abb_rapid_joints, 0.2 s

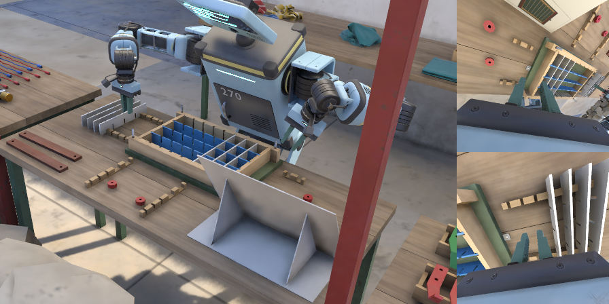R joints 127 86 -97 132 -88 91 47, 354 -377 81, 0 1 -100, -1 -100 -1, 18. L joints 113 86 -63 120 122 -93 -129, 369 347 208, 0 -43 -90, 19 -88 43, 30. Torso joints 389. Base. Camera 1591 933 960, -72 -48 -51, -58 81 5
T_ROB_R: MoveAbsJ [126.8,85.6,-97.0,132.4,-88.0,90.6,47.3], vmax, fine, tool0;
T_ROB_R: g_MoveTo 17.9;
T_ROB_L: MoveAbsJ [113.4,86.1,-63.3,120.0,121.8,-93.0,-129.1], vmax, fine, tool0;
T_ROB_L: g_MoveTo 30.4;
Set_torso [389.4];
Set_base [0.0,0.0,0.0];

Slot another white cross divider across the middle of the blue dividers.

T_ROB_R: MoveAbsJ [125.6,90.4,-96.0,128.8,-89.1,91.1,38.7], vmax, fine, tool0;
T_ROB_L: MoveAbsJ [113.4,86.1,-63.3,120.0,121.7,-93.1,-129.1], vmax, fine, tool0;
Set_base [0.0,-0.1,0.0];
